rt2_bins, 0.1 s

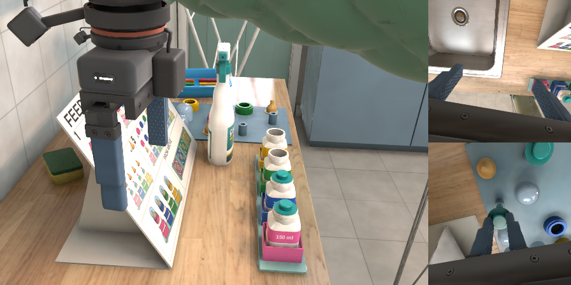R 928 -78 1012, 0 -1 -100, 12 -99 1, 21. L 634 526 1207, 0 0 -100, 0 -100 0, 110. Base. Camera 491 874 1430, 17 -86 -48, -98 -20 2

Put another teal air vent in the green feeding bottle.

0 124 126 145 128 128 128 220 128 128 128 128 128 128 0 128 128 128
